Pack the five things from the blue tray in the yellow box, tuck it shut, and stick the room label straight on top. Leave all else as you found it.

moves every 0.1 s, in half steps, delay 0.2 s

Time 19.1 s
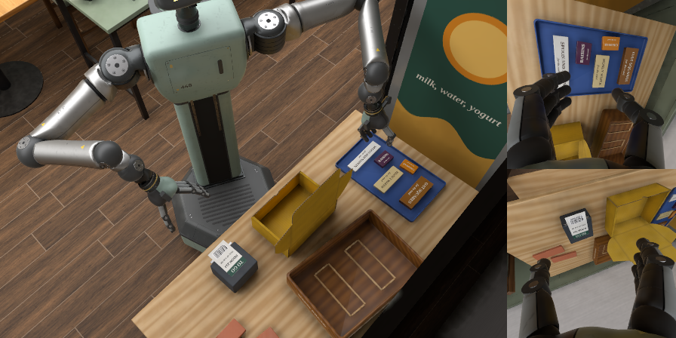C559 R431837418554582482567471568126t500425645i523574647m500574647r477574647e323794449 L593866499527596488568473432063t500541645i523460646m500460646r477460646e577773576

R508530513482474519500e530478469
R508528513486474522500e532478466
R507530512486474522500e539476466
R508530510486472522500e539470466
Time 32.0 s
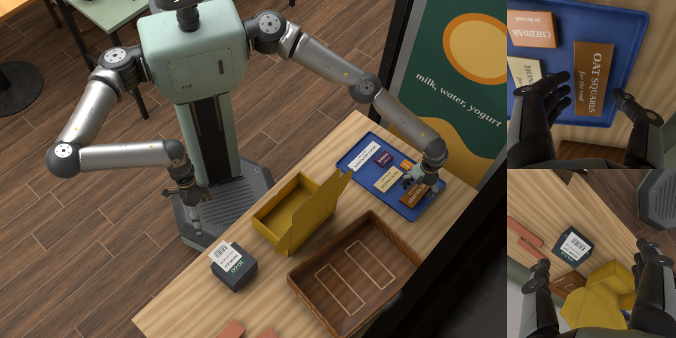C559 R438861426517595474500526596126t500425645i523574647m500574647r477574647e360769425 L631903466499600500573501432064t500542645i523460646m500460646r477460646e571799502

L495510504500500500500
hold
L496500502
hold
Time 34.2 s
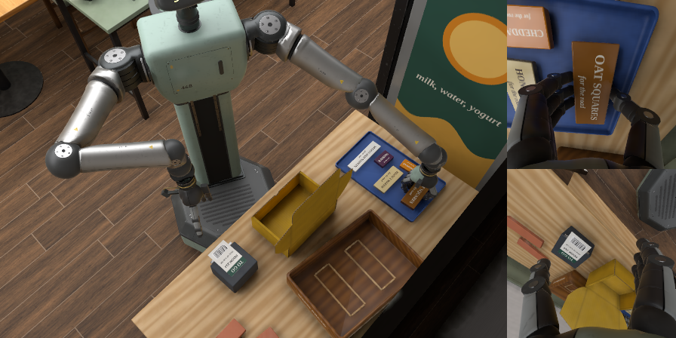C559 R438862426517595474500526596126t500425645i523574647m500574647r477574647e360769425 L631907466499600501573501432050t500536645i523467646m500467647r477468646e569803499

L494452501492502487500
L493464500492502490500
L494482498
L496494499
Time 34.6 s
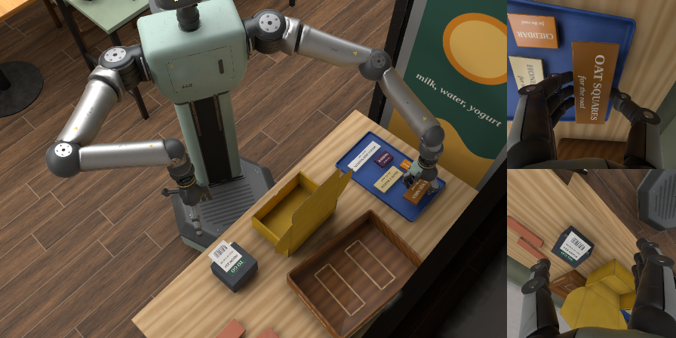C559 R438861426517595474500527596126t500425645i523574647m500574647r477574647e360769425 L630897466508600495573491432050t500536645i523467646m500467647r477468646e580791518

L497498501
hold
L491496506
L477490513499500497500
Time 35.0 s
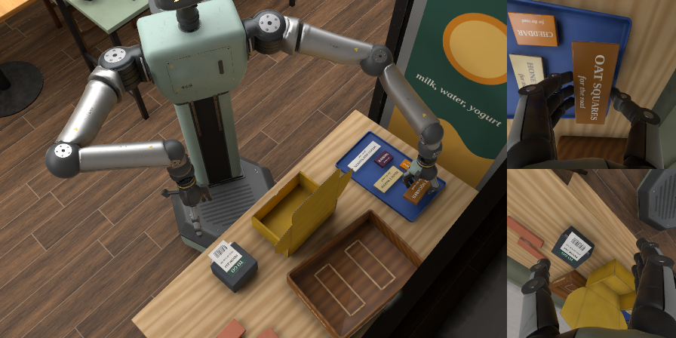C559 R438862426517595474500526596126t500425645i523574647m500574647r477574647e360769425 L630896466509599495573490432050t500536645i523467646m500467647r477468646e581789521

L456486523498500496500
L430478533496500495500e515484582
L412472542497500493500e510480593
L405468545494502494500
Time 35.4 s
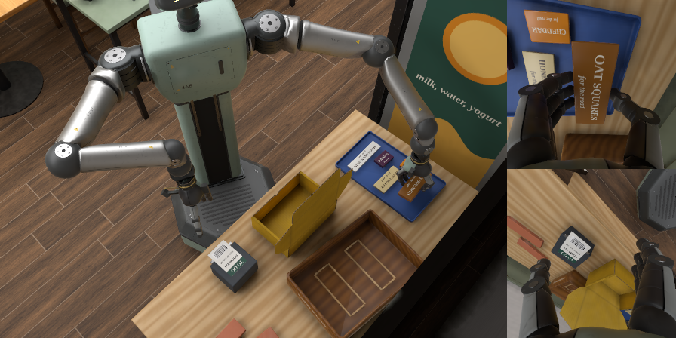C559 R438861426517595474500526596126t500425645i523574647m500574647r477574647e360769425 L624895469511599494573488432050t500536645i523467646m500467647r477468646e583787528

L401470544494502494500
L401470544496500495500
L401472544496502495500
L400472546496502495500
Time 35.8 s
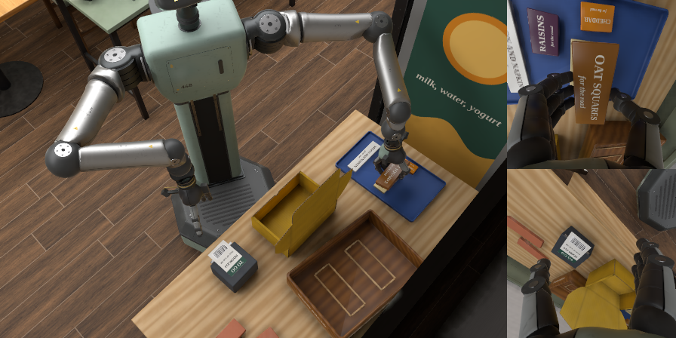C559 R438861426517595474500526596126t500425645i523574647m500574647r477574647e360769425 L603888479517598490571481433050t500536645i523467646m500467647r477468646e584782549

L402472546496502495500
L403472541496502495500
L403474534495500497500
L407480517
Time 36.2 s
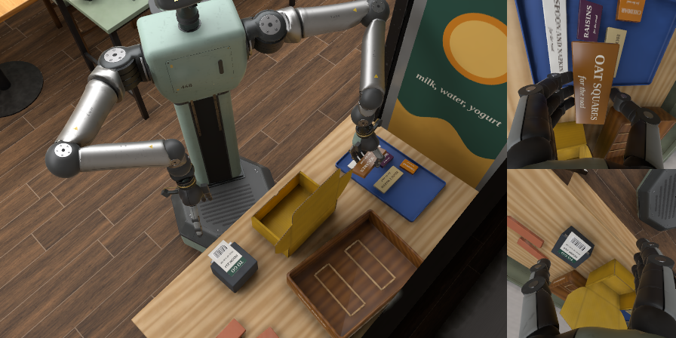C559 R438861426517595474500526596126t500425645i523574647m500574647r477574647e360769425 L582882488521597487570475432050t500536645i523467646m500467647r477468646e582777561

L408484497499502502500
L413488471499504504500
L414494452500502507500
L416496439501502510500e509534386
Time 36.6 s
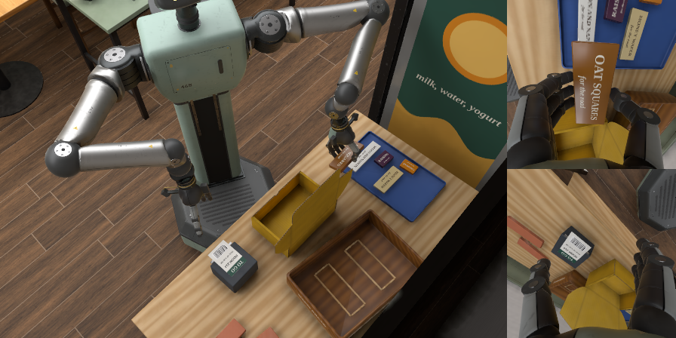C559 R438861426517595474500526596126t500425645i523574647m500574647r477574647e360769425 L562878490521596484569474433050t500536645i523467646m500467647r477468646e582777560

L417496430502502511500e499528379
L412490422502502511500e492522372
L410496426502502511500e484510376
L414500431502502511500e476498381
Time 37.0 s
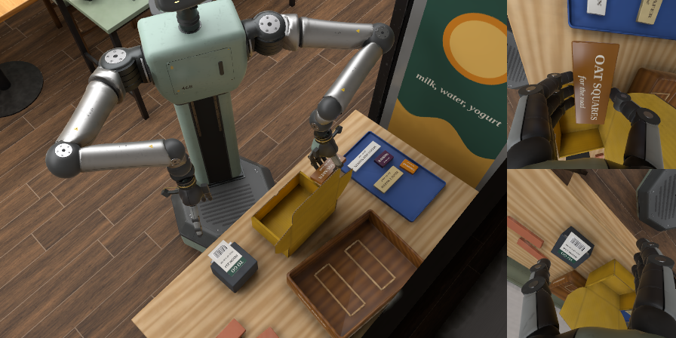C559 R439861426517595474500527596126t500425645i523574647m500574647r477574647e360769425 L544877476514598484570479431050t500536645i523467646m500467647r477468646e584785539

L418498431502502511500e468476382
L424512430507502512500e458474383
L434526430511502509500
L445544435516500508500
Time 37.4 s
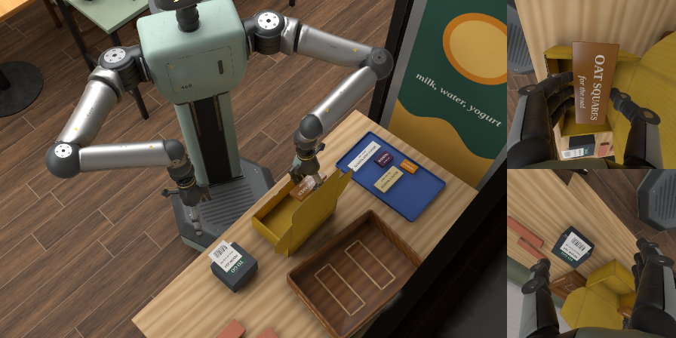C559 R438862426517595474500526596126t500425645i523574647m500574647r477574647e360769425 L526878460506599487570486430050t500536645i523467646m500467647r477468646e579784512

L454562446519500508500
L471572464513500506500
L487576484505500503500
L495576497502500501500
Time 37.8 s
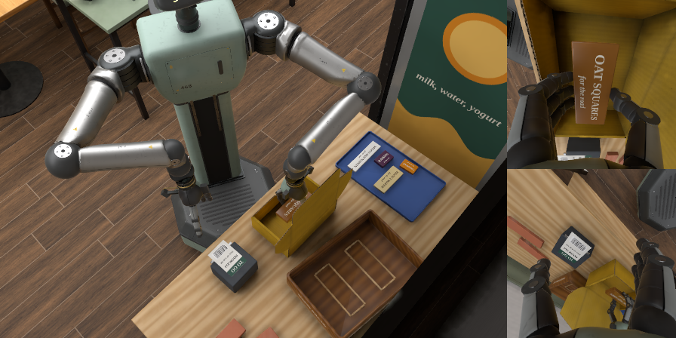C559 R438862426517595474500526596126t500425645i523574647m500574647r477574647e360769425 L515890446500600499570499429050t500536645i523467646m500467647r477468646e568787491

L499566502
L501542503
L500518500t500492499i500504500m500504500r500504500
Lt500498500i500501500m500501500r500501500
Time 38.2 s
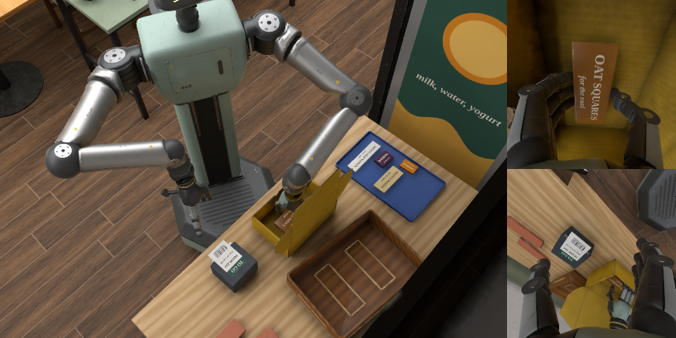C559 R438861426517595474500526596126t500425645i523574647m500574647r477574647e360769425 L514906445499600501570502429050t500536645i523467646m500467647r477468646e562796487

Lt500501500i500499500m500499500r500499500
hold
L501498503t500501500i500499500m500499500r500499500
Lt500501500i500499500m500499500r500499500
Lt500504500i500496500m500496500r500496500
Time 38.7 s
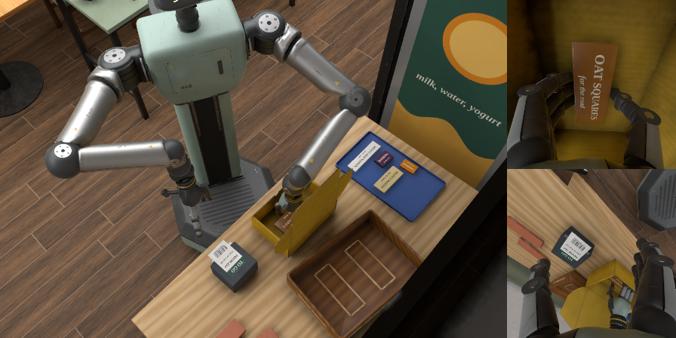C559 R438861426517595474500526596126t500425645i523574647m500574647r477574647e360769425 L514907445499600501570501429053t500537645i523465647m500466647r477466647e562798487

Lt500506500i500495500m500494500r500494500
Lt500504500
hold
L499498502
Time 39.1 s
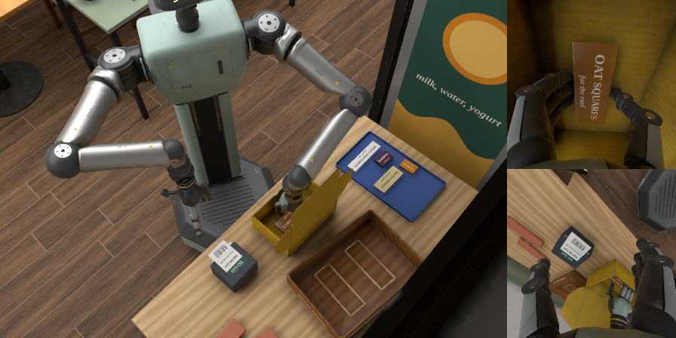C559 R438861426517595474500526596126t500425645i523574647m500574647r477574647e360769425 L514907445499600501570501429061t500541645i523462647m500462647r477463647e562798487

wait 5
L502500501
hold
hold
L498484503
L498464503
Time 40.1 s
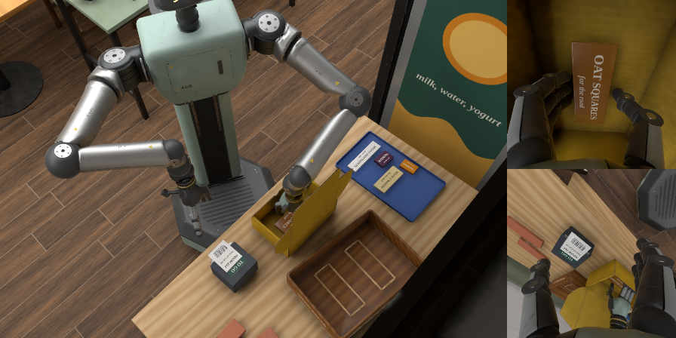C559 R438861426517595474500526596126t500425645i523574647m500574647r477574647e360769425 L514907445499600501570501429064t500542645i523461647m500460647r477461647e562798487

L501438503
L503418507498500499500t500498500i500502500m500502500r500502500
L511410519492500497500t500495500i500504500m500505500r500504500
L522416539489500495500t500499500i500501500m500501500r500501500
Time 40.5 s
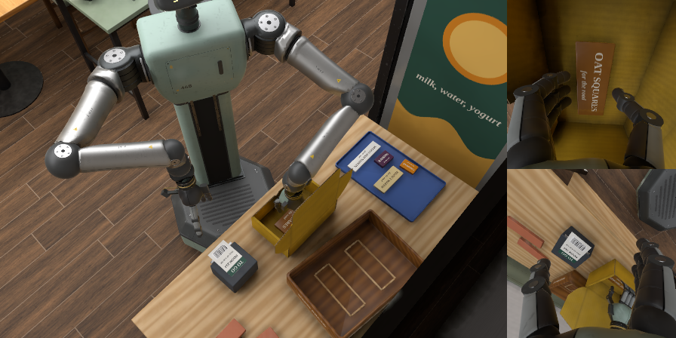C559 R438861426517595474500526596126t500425645i523574647m500574647r477574647e360769425 L514900445499600501570501429064t500542645i523461647m500460647r477461647e564794488

L537430556486500493500t500496500i500502500m500502500r500502500e546444557
L549444567484500492500t500499500m500501500e549446574
L561466571488500492500t500498500
L568486571494498491500t500494499i500504500m500504500r500504500
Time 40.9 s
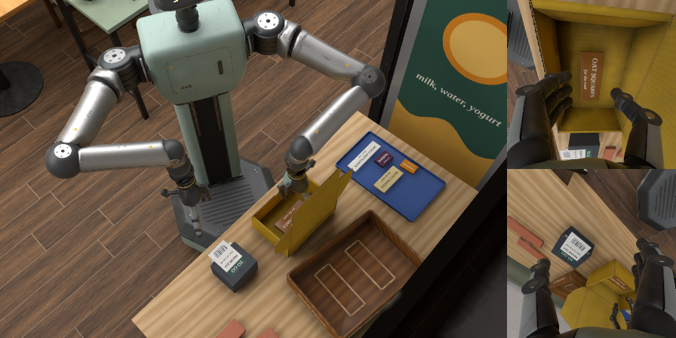C559 R438862426517595474500526596126t500425645i523574647m500574647r477574647e360769425 L519882452503600492570493429059t500539645i523463647m500463647r477463647e573783498

L575496571498498489500t500499500i500501500m500501500r500501500
L578498571499500490500t500494499i500503499m500503499r500503499
L578500571499500490500t500501500i500500499m500500499r500500499
L577500573499498487500i500499500r500499500
